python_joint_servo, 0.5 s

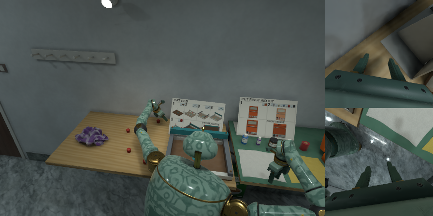R joints 157 66 -99 115 -117 144 -74, 454 -319 978, 0 -1 -100, 94 -35 0, 46. L joints 117 66 -78 48 -102 91 -70, 677 589 865, 52 -23 -82, -40 -92 1, 56. Torso joints 94. Base. Camera -481 -319 1834, 67 54 -51, 63 -78 0
right.servo_j([2.741, 1.148, -1.722, 1.999, -2.039, 2.514, -1.287])
right.gripper.move(0.046)
left.servo_j([2.035, 1.155, -1.368, 0.830, -1.788, 1.592, -1.228])
left.gripper.move(0.056)
torso.move(0.094)
base.move(0.000, 0.000, 0.000)

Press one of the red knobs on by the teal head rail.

left.servo_j([2.042, 1.166, -1.373, 0.851, -1.823, 1.577, -1.130])
left.gripper.move(0.060)
